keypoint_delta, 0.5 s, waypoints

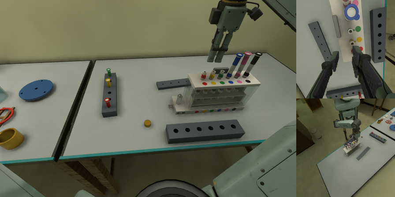R 231 234 442, 0 100 0, -10 0 -99, 30. Base. Head 26 46. Camera 481, 0 72 69, 100 0 0

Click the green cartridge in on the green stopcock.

R323547560500499505496500497 B500500500
